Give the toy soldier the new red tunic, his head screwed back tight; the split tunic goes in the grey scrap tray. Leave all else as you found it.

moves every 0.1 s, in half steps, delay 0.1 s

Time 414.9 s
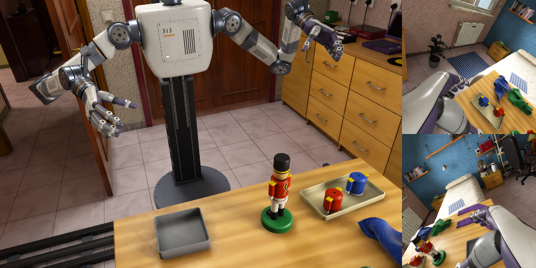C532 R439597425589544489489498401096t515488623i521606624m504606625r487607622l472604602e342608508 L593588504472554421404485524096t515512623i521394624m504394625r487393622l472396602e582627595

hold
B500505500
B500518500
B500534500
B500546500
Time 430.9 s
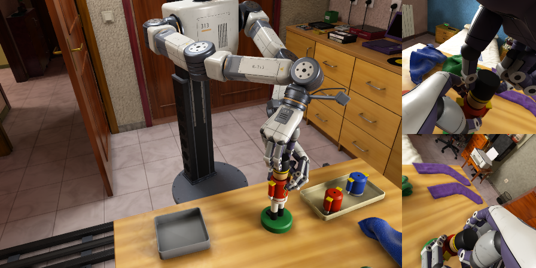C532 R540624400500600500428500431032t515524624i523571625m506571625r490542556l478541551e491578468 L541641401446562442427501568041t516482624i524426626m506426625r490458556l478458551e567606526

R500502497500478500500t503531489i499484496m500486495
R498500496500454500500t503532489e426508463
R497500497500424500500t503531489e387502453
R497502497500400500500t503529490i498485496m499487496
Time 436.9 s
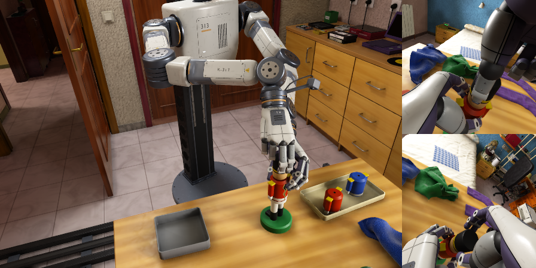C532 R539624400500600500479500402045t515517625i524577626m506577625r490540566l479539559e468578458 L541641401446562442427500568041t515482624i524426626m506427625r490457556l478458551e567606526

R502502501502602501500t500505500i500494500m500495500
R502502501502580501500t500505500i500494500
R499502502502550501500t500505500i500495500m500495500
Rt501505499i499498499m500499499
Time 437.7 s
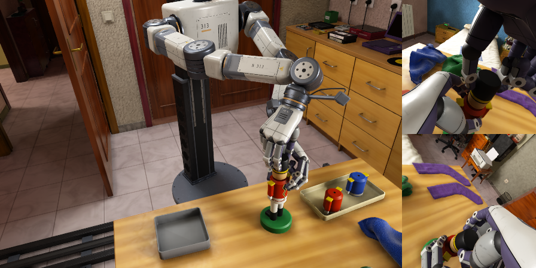C532 R539624400500600500428500431033t515524624i524571625m506572625r490540563l479539557e491577468 L540641401446561442427500568041t515482624i524427626m506427625r490457556l478458551e567606526

R498500499500474500500t501521494i499488497m500489497r500500497l501501498e450498475
R497500497500446500500t501519495m500490497l500500498
R495500496500414500500t500517496i499490498m500491498r500500497l500500498e384490450
R496502499500392500500t500515496i499491498m500493498l500500498
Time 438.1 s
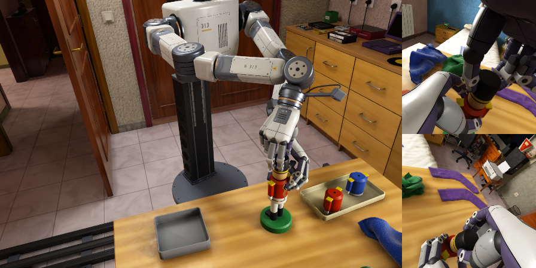C532 R539624400499600500456499410033t515523624i524570625m506571625r490540560l479540554e476576461 L540641401446561442427500568041t515482624i524426626m506427625r490457556l478458551e567606526

R496502499503384500500t500515497i499493499r500501497l500501498
R498502499503384500500t500513497i499494499m500495498l500501498
R498502499501386498500r500501498e409510490
R498502499500390497500t499512498i499494499m500496499r500501498l500501499
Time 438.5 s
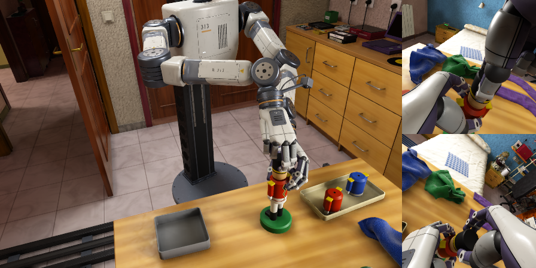C532 R539624400499600500525500403033t516522624i524570625m506571625r490541558l478541552e459577457 L540641401446562442427500568041t515483624i524427626m506427625r490457556l478458551e567607526

R497502497500398497500m500495499
R497502497498406499500t499513497r500501499
R500502497500410500500t498512497r499502499
R498502496500410500500t498511498
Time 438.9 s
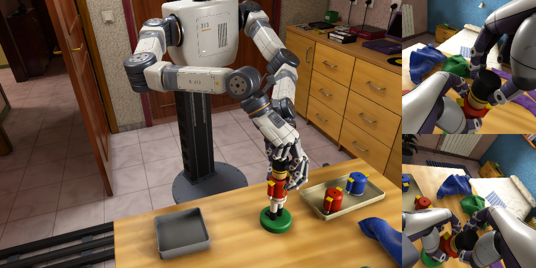C532 R539624401499600499581500442033t516523624i524571626m506572625r490542556l478542551e449580456 L540641401446561442427500568041t515483624i524427626m506427625r490457556l478458551e567606526

R500502494501412498500t498510498m500495499
R500502494501418498500t499505499i500497499m500498499r500499500
R500502497500430500500t501500500i500501500m500501500
R501502498500466500500t500498500i500503500m500503500
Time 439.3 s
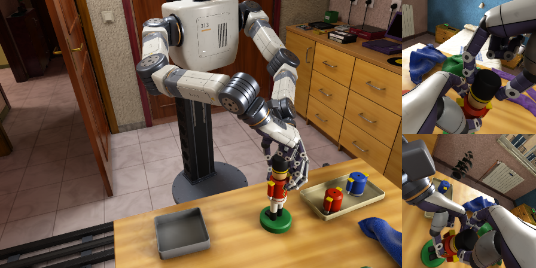C532 R539624400500600500600500497034t516522624i524571625m506572625r490543556l478542551e458582457 L540641401446561442427500568041t515483624i524427626m506427625r490457556l478458551e567606526

R501502498500514500500t499496500i500504500m500504500
R500502497500554500500t498495500i500506500m500505500r500500502l500499502e433504492
R498502499500576500500i500504500m500502500r500499504l501498503
R500500500501584498500m500501500l501498505
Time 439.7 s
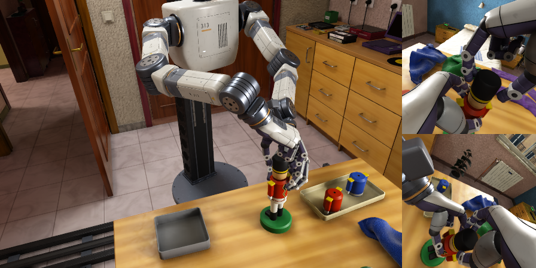C532 R539624400499600499597501475045t515517625i524577626m506577625r490542558l478540553e454581456 L540641401446562442427500568041t515483624i524427626m506427625r490457556l478458551e567606526

R503500503500588497500r500499506
R503502500501588498500i500499500
R503500500501590498500r500499505l500500502
R501500498500598500500r500500502l500500502
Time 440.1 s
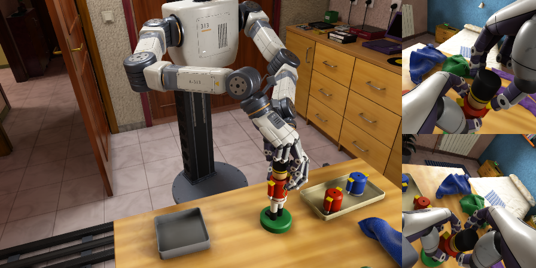C532 R539624400500600500570500429046t515516625i524577626m506577625r490541563l479539557e448579456 L540641401446562442427500568041t515483624i524427626m506427625r490457556l478458551e567606526

R501502498500606500500t500501500r500500502
R503500497500612500500l500500502
R503500497500616500500e604490514
R503500500500620503500
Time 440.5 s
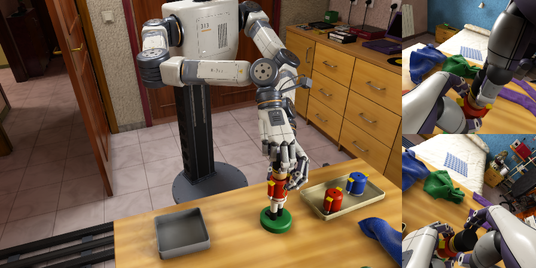C532 R539624400500600500504500400045t515517625i524577626m506577625r490540566l478539559e458577457 L540641401446562442427500568041t515483624i524427626m506427625r490457556l478458551e567606526

R500500500500618503500t500505500i500494500m500495500
R502502501502598501500l501500500
R502502501502568501500t500505500i500494500m500495500
R499502502502516501500t501502500i499499500m501500500
